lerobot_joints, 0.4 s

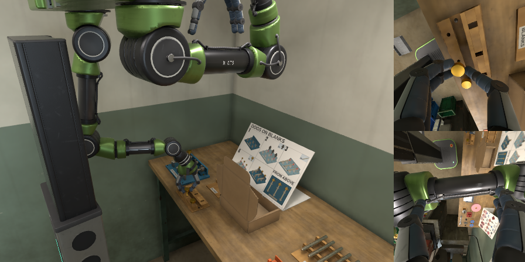R joints 0 78 130 0 112 0, 261 -219 1630, 0 0 -100, 100 0 0, 126, tips 0 -75 146, 12 74 147, -12 74 147. L joints -21 -18 103 10 -48 163, 379 94 918, -2 1 -100, 84 -55 -3, 18, tips 0 17 144, 12 -18 146, -12 -17 146. Torso joints 835. Base. Camera -189 -737 1642, 55 74 -39, 80 -60 0
{"right_j1.pos": -0.3, "right_j2.pos": 77.7, "right_j3.pos": 130.3, "right_j4.pos": -0.3, "right_j5.pos": 112.2, "right_j6.pos": 0.1, "right_grip.pos": 100, "right_thumb_x.pos": 0.0, "right_thumb_y.pos": -74.8, "right_thumb_z.pos": 145.6, "right_index_x.pos": 11.5, "right_index_y.pos": 73.6, "right_index_z.pos": 146.7, "right_middle_x.pos": -11.5, "right_middle_y.pos": 73.6, "right_middle_z.pos": 146.7, "left_j1.pos": -20.7, "left_j2.pos": -18.0, "left_j3.pos": 103.4, "left_j4.pos": 10.5, "left_j5.pos": -48.0, "left_j6.pos": 163.0, "left_grip.pos": 14, "left_thumb_x.pos": 0.0, "left_thumb_y.pos": 17.5, "left_thumb_z.pos": 144.3, "left_index_x.pos": 11.5, "left_index_y.pos": -17.9, "left_index_z.pos": 146.3, "left_middle_x.pos": -11.5, "left_middle_y.pos": -17.5, "left_middle_z.pos": 145.8, "t1.pos": 834.9, "forward.pos": 0.0, "left.pos": 0.0, "turn_left.pos": 0.0}

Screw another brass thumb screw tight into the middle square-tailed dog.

{"right_j1.pos": -0.3, "right_j2.pos": 77.6, "right_j3.pos": 130.2, "right_j4.pos": -0.3, "right_j5.pos": 112.3, "right_j6.pos": 0.1, "right_grip.pos": 100, "right_thumb_x.pos": 0.0, "right_thumb_y.pos": -74.8, "right_thumb_z.pos": 145.6, "right_index_x.pos": 11.5, "right_index_y.pos": 73.6, "right_index_z.pos": 146.8, "right_middle_x.pos": -11.5, "right_middle_y.pos": 73.6, "right_middle_z.pos": 146.8, "left_j1.pos": -13.5, "left_j2.pos": -15.9, "left_j3.pos": 114.2, "left_j4.pos": 9.4, "left_j5.pos": -60.7, "left_j6.pos": 164.9, "left_grip.pos": 2, "left_thumb_x.pos": 0.0, "left_thumb_y.pos": 12.6, "left_thumb_z.pos": 143.3, "left_index_x.pos": 11.5, "left_index_y.pos": -13.0, "left_index_z.pos": 145.0, "left_middle_x.pos": -11.5, "left_middle_y.pos": -13.4, "left_middle_z.pos": 144.7, "t1.pos": 834.9, "forward.pos": -0.1, "left.pos": 0.0, "turn_left.pos": 0.0}
